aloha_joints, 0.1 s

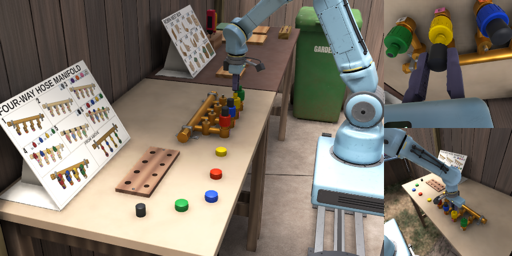R joints 9 22 -7 112 -11 54 -32, 492 -113 130, 0 -1 -100, 0 100 -1, 24. Torso joints 493. Camera 204 1311 662, 27 -86 -44, -95 -30 0
[0.151, 0.379, -0.131, 1.955, -0.189, 0.943, -0.564, 0.33, 0.493]

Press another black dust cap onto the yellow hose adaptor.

[0.154, 0.395, -0.129, 1.969, -0.175, 0.908, -0.557, 0.18, 0.493]
